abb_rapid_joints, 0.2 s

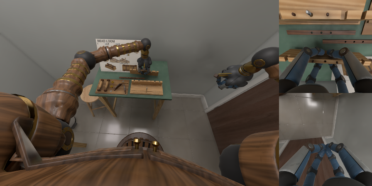R joints 89 80 -83 128 69 -94 76, 557 -510 217, 27 -15 -95, 72 -62 31, 5, tips 0 -13 178, 11 0 179, 0 12 178, -12 0 178. L joints 23 76 -90 80 76 -87 16, 762 43 60, 1 0 -100, -75 66 -1, 20, tips 0 20 179, 20 2 177, -2 -20 178, -21 -3 178. Torso joints 303. Base. Camera 106 5 733, 52 7 -85, 12 -99 0
T_ROB_R: MoveAbsJ [88.8,79.9,-82.9,127.9,69.3,-94.3,76.1], vmax, fine, tool0;
T_ROB_R: g_MoveTo 4.8;
T_ROB_R: Set_thumb [0.0,-12.7,178.4];
T_ROB_R: Set_index [11.4,-0.2,178.5];
T_ROB_R: Set_middle [-0.2,11.7,178.4];
T_ROB_R: Set_ring [-11.9,-0.3,178.1];
T_ROB_L: MoveAbsJ [22.6,76.4,-90.4,79.8,75.7,-86.7,16.1], vmax, fine, tool0;
T_ROB_L: g_MoveTo 19.6;
T_ROB_L: Set_thumb [0.0,19.6,178.7];
T_ROB_L: Set_index [20.0,2.2,177.1];
T_ROB_L: Set_middle [-2.1,-19.6,177.8];
T_ROB_L: Set_ring [-21.1,-2.8,177.8];
Set_torso [303.2];
Set_base [0.0,0.0,0.0];

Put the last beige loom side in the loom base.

T_ROB_R: MoveAbsJ [88.9,79.9,-82.9,128.0,69.2,-94.3,76.1], vmax, fine, tool0;
T_ROB_R: g_MoveTo 0.0;
T_ROB_R: Set_thumb [0.0,-10.5,177.4];
T_ROB_R: Set_index [7.4,-0.2,176.5];
T_ROB_R: Set_middle [-0.2,7.6,176.4];
T_ROB_R: Set_ring [-8.8,-0.2,176.1];
T_ROB_L: MoveAbsJ [25.8,79.4,-89.4,89.5,73.9,-87.3,22.3], vmax, fine, tool0;
T_ROB_L: g_MoveTo 5.1;
T_ROB_L: Set_thumb [0.0,11.9,174.9];
T_ROB_L: Set_index [12.1,-1.4,173.2];
T_ROB_L: Set_middle [1.3,-10.4,172.7];
T_ROB_L: Set_ring [-11.1,3.2,172.8];
Set_base [0.1,0.0,0.0];
